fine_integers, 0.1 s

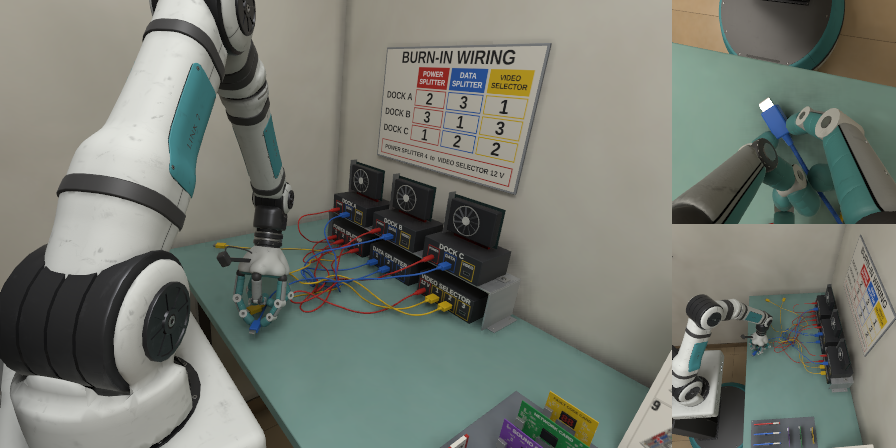R 329 276 829, -29 -30 -91, 63 65 -42, 39, tips 0 28 99, 14 -3 146, 16 22 108, -16 22 108, -14 -3 146. Base. Camera 51 -343 1305, 56 75 -36, 81 -58 6
32936,27648,82912,-10927,-27057,5909,3884,0,2835,9949,1450,-260,14626,1567,2211,10815,-1564,2177,10802,-1375,-257,14614,0,0,0

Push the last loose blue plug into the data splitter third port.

32936,27639,84434,-10944,-27059,5924,3839,0,2782,9976,268,-105,14001,1571,2209,10821,-1597,2156,10817,-285,-97,14075,-5,-1,1
